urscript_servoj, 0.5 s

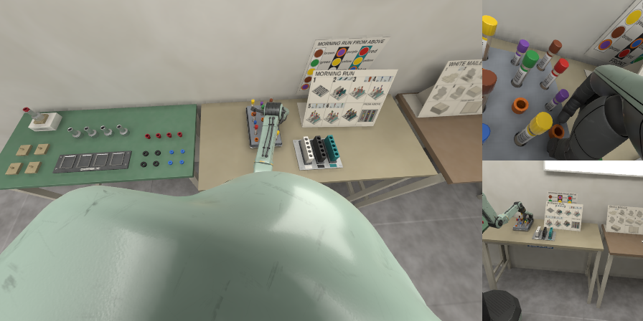R joints -14 22 82 -13 -69 22, 715 129 59, 0 0 -100, 99 -12 0, 14, tips 20 33 148, 21 79 150, 8 53 90, -13 48 80. Torso joints 745. Base. Camera 85 27 853, 39 19 -90, 44 -90 0
servoj([-0.2378, 0.3774, 1.4319, -0.2268, -1.2051, 0.3766])
rq_move(224)
set_thumb([0.020, 0.033, 0.148])
set_index([0.021, 0.079, 0.150])
set_middle([0.008, 0.053, 0.090])
set_ring([-0.013, 0.048, 0.080])
set_torso([0.745])
set_base([0.000, 0.000, 0.0000])

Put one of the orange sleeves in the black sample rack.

servoj([-0.2380, 0.3768, 1.4273, -0.2273, -1.2016, 0.3777])
rq_move(240)
set_thumb([0.020, 0.038, 0.148])
set_index([0.021, 0.074, 0.150])
